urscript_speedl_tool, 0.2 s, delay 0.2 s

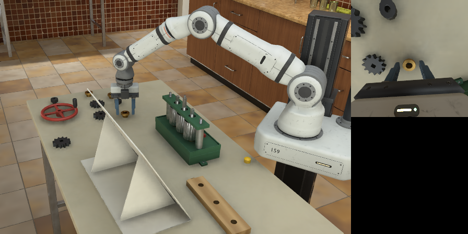R -181 751 1465, 0 100 0, 99 0 12, 53. Base. Camera 776, 2 47 89, 100 -4 0

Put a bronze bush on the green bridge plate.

speedl(in_tool([0.000, 0.000, 0.000, 0.00, 0.00, 0.00]), a=5)
rq_move(222)
set_base([0.000, 0.000, 0.00])
